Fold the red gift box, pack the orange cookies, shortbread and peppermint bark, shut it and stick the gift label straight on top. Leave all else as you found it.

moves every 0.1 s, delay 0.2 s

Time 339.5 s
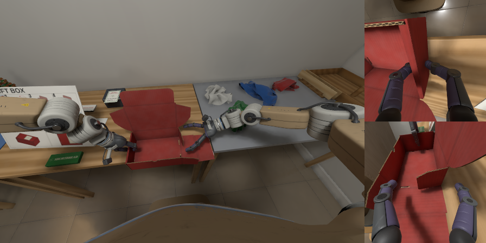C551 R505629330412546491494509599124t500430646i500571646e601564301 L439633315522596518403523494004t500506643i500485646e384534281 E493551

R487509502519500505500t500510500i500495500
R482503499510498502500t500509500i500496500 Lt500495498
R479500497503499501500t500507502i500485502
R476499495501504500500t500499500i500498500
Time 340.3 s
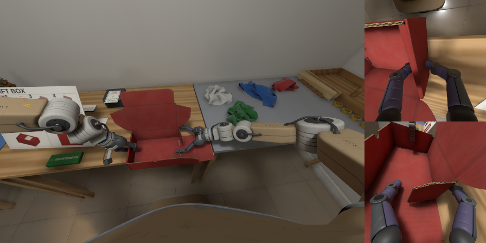C551 R493634330409540510500476597099t500440646i500556647e597574297 L439633315522596518403523494004t500506643i500485646e384534281 E493551

R499503500509503501500e498506497
R500503498507501500500i500510499
R501504498506501499500t500496499i500505499
R501505498506501498500
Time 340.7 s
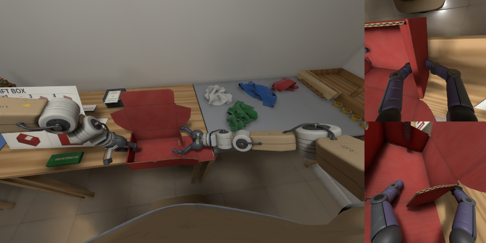C551 R492635331409536522509465593094t500444647i500555647e598578295 L439633315522596518403523494004t500506643i500485646e384534281 E493551

R501506498506500498500t500494499
Rt500494499
Rt500493499
R501507500t500492499
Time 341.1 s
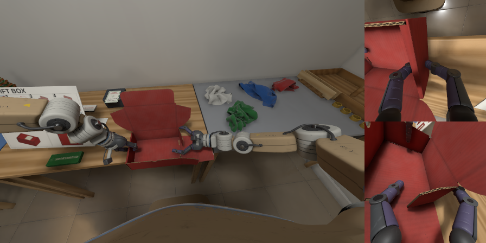C551 R491634330409535524509460591097t500445646i500558647e598578295 L439633316522596518403523494004t500506643i500485646e384534281 E493551

Rt500491499
Lt500496499i500509497
Rt500491500 Lt500497499i500508497
Rt500490500 Lt500498499i500507497
Lt500498499
